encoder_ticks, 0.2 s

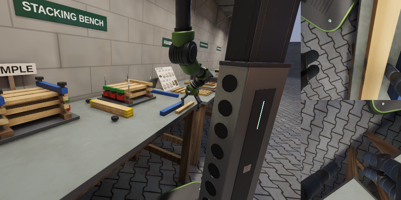R joints 40 -11 128 -31 -90 -133, 295 -477 257, 0 0 -100, 9 100 0, 34, tips 0 -26 146, 12 25 147, -12 25 147. L joints -64 3 72 -41 -81 -77, 308 -86 17, 0 0 -100, 87 50 0, 89, tips 0 53 145, 12 -53 147, -12 -53 147. Torso joints 816. Base. Camera -494 616 354, 86 -42 -28, -43 -90 4
2506,1918,3501,1690,1019,536,34,0,-26,146,12,25,147,-12,25,147,1316,2084,2866,1585,1125,1173,89,0,53,145,12,-53,147,-12,-53,147,816,0,0,2048

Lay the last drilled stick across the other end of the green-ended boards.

2506,1918,3501,1690,1019,536,34,0,-27,146,12,25,147,-12,25,146,1311,2084,2864,1586,1123,1177,62,0,35,144,12,-39,147,-12,-39,147,816,0,0,2048
